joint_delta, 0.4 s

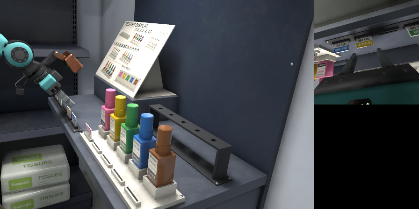R joints -26 -25 136 -5 26 7, 485 197 873, 62 26 -74, -39 92 0, 60. Camera 650 -708 1165, 17 94 -31, 98 -15 9

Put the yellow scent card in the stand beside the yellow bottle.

R500516533490452511500
